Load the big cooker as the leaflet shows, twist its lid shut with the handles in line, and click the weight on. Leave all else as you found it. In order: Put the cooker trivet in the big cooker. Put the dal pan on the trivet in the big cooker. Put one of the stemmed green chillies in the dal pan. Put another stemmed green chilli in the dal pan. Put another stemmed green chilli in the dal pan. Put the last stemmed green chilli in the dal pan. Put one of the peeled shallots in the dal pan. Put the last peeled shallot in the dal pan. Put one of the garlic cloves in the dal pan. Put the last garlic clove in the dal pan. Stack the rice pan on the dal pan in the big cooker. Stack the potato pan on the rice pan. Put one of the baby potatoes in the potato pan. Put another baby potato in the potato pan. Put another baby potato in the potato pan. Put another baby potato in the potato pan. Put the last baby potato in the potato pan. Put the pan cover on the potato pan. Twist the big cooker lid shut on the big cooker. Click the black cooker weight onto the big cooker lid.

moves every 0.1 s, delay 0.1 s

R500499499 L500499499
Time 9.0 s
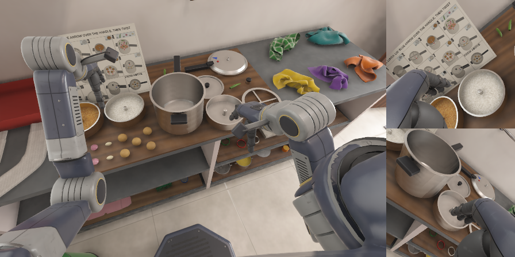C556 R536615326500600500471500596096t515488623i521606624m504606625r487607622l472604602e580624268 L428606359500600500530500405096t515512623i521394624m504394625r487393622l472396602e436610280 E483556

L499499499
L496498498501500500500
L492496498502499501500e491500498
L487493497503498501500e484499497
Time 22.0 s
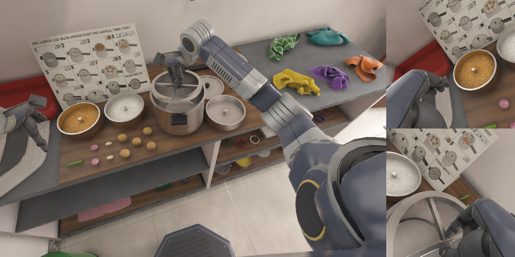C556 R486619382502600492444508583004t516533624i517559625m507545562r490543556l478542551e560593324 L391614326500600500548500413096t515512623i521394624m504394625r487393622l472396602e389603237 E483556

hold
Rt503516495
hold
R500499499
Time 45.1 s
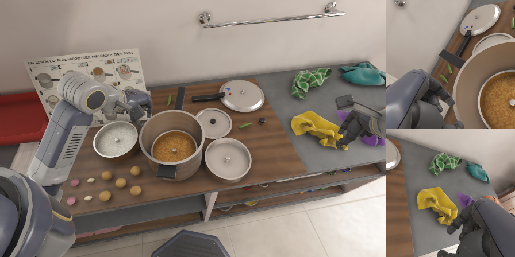C555 R603608321500600500551500586016t515525625i515569626m506543574r490541566l479539560e607609243 L460615344500600500456500410015t515474624i515432625m507457574r490459566l478461560e408614277 E510554

L466461510500499501500
L466462510
L468463509500499500500
L469465508e483473509
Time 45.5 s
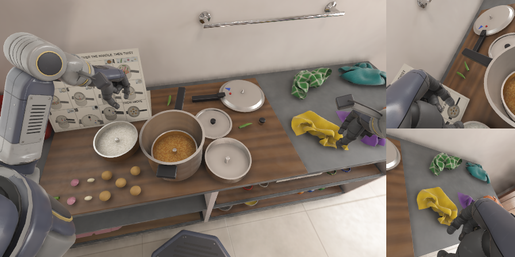C555 R603608321500600500551500586016t515525625i515569626m506543574r490541566l479539560e607609243 L446598349500600500457500410015t515474624i515432625m507457574r490459566l478461560e400603284 E510554

L474470507
L480477505
L490487502
hold
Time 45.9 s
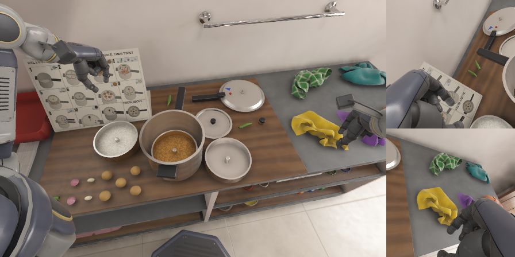C555 R603608321500600500551500586016t515525625i515569626m506543574r490541566l479539560e608609243 L436586352500600500457500410015t515474624i515432625m507457574r490459566l478461560e394593287 E510554

L500500499
hold
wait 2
B500500502
B500499509
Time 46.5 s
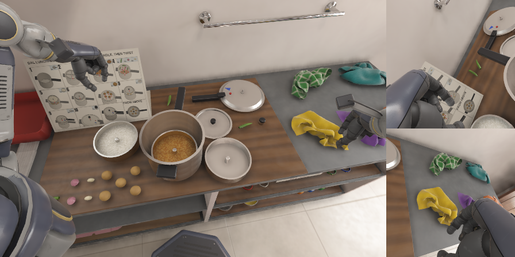C555 R603608321500600500551500586016t515525625i515569626m506543574r490541566l479539560e607609243 L435586352500600500457500410015t515474624i515432625m507457574r490459566l478461560e394592287 E510554

B500497520
B500496531
B500495541
B500494550
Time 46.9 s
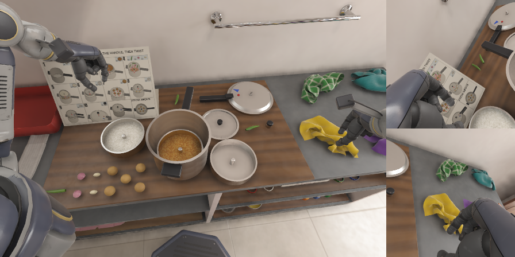C555 R603608321500600500551500586016t515525625i515569626m506543574r490541566l479539560e607609242 L435586352500600500457500410015t515474624i515432625m507457574r490459566l478461560e394592289 E510554

B499493558
B499493564
B500492570
B500491574
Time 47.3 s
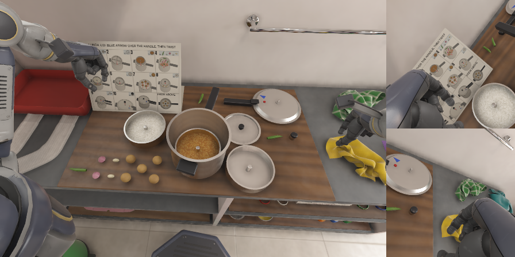C555 R603608321500600500551500586016t515525625i515569626m506543574r490541566l479539560e607609241 L435586352500600500457500410015t515474624i515432625m507457574r490459566l478461560e395592290 E510554

B500491577
B500491579
B500491579
B500491578
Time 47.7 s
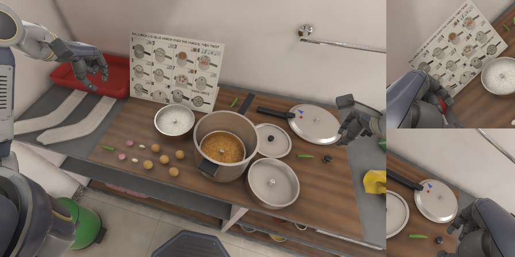C555 R603608321500600500551500586016t515525625i515569626m506543574r490541566l479539560e607609240 L435586352500600500457500410015t515474624i515432625m507457574r490459566l478461560e395592291 E510554

B500491575
B500492571
B500493565
B500493558
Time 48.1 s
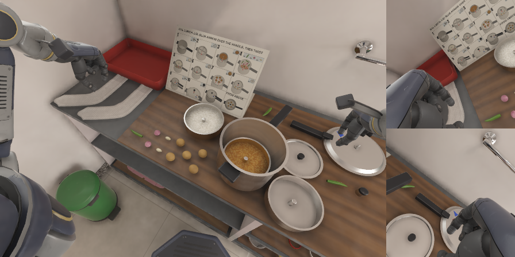C555 R603608321500600500551500586016t515525625i515569626m506543574r490541566l479539560e608609241 L435586352500600500457500410015t515474624i515432625m507457574r490459566l478461560e395592290 E510554

B499494550
B499495541
B500496531
B500497521
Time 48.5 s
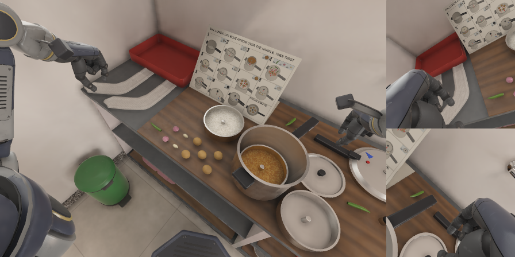C555 R603608321500600500551500586016t515525625i515569626m506543574r490541566l479539560e608609242 L435586352500600500457500410015t515474624i515432625m507457574r490459566l478461560e394592289 E510554

B500499511
hold
hold
hold
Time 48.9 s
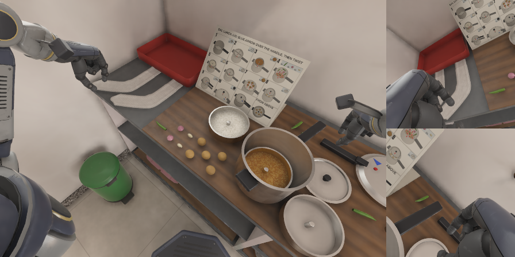C555 R603608321500600500551500586016t515525625i515569626m506543574r490541566l479539560e607609243 L435586352500600500457500410015t515474624i515432625m507457574r490459566l478461560e394592287 E510554

hold
R500502499 L500502499
R500508499e500508501 L500508499e500509501
R500516499e501517501 L500516499e500517501
R500523499e500522500 L500522499e500522500
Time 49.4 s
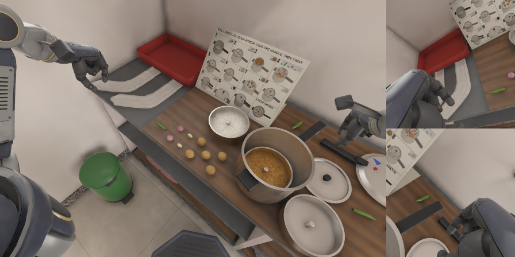C555 R603609322500600500551500586016t515525625i515569626m506543574r490541566l479539560e607610243 L435587352500600500457500410015t515474624i515432625m507457574r490459566l478461560e394593287 E510554

R500526499e497525498 L500526499e501525498
R500525499e497524499 L500525498e501525498
R500521499e500521500 L500521498e501522500
R500519499e501519501 L500518499e500519502
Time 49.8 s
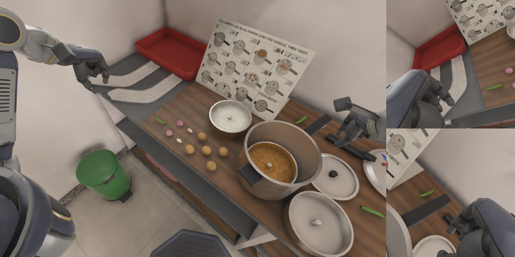C555 R603610321500600500551500586016t515525625i515569626m506543574r490541566l479539560e606611242 L435588352500600500457500410015t515474624i515432625m507457574r490459566l478461560e394594286 E510554

R500519499e501519501 L500519499e500519502
R500517499e502519502 L500517499e500518502
R500511499e504514504 L500512499e499514504
hold
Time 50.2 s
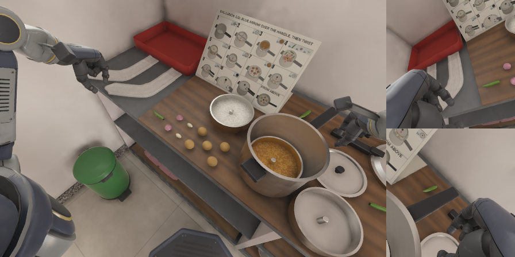C555 R604610321500600500551500586016t515525625i515569626m506543574r490541566l479539560e607610243 L435588352500600500457500410015t515474624i515432625m507457574r490459566l478461560e394594287 E510554

R500500499
hold
hold
hold
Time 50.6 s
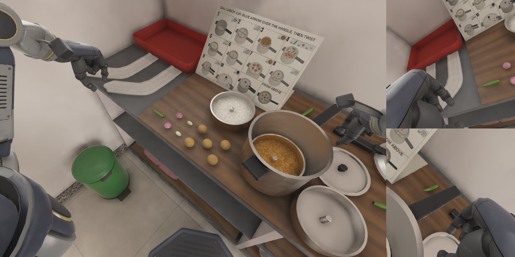C555 R603608322500600500551500586016t515525625i515569626m506543574r490541566l479539560e608609243 L435586352500600500457500410015t515474624i515432625m507457574r490459566l478461560e394592287 E510554

E496500
E477500
E451500
E431500
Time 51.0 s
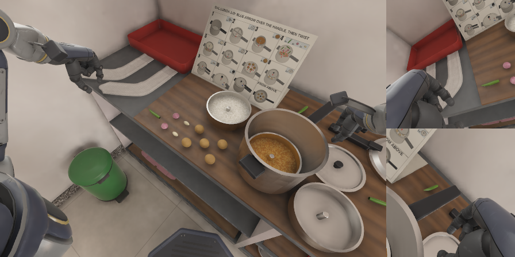C555 R599608326500600500546500589016t515525625i515569626m506543574r490541566l479539560e607609249 L430586349500600500462500408015t515474624i515432625m507457574r490459566l478461560e391593282 E507554

E432500
E453500
hold
hold
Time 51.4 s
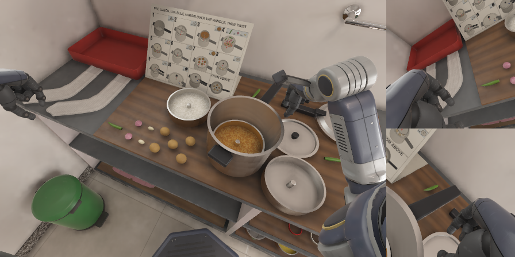C555 R572608349500600500522500597016t515525625i515569626m506543574r490541566l479539560e599609275 L402586327500600500486500401015t515474624i515432625m507457574r490459566l478461560e382593253 E493554

hold
hold
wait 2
R500489499
R500479498
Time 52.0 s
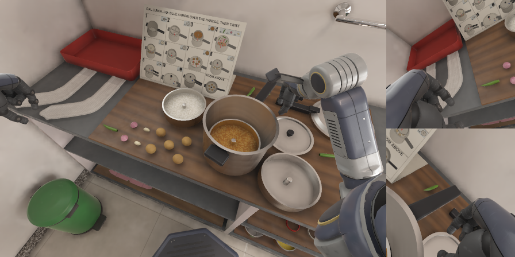C555 R570608350500600500520500598016t515525625i515569626m506543574r490541566l479539560e598609277 L400586325500600500488500401015t515474624i515432625m507457574r490459566l478461560e382593250 E492554

R500476499
R500479499
R500487499
hold
